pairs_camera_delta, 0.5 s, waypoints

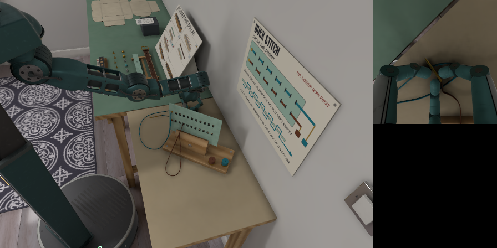R 10 -67 1262, -4 67 74, 58 62 -53, 16, tips 0 -16 137, 14 8 137, -14 8 136. Base. Camera 889, 4 -67 -74

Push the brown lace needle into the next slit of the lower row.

position x=+1 y=+11 z=-2 grip=+1 thumb thumb_x=+0 thumb_y=+0 thumb_z=+1 index index_x=+0 index_y=+0 index_z=+0 middle middle_x=+0 middle_y=+0 middle_z=+0 | base forward=+0 left=+0 turn_left=+0.0
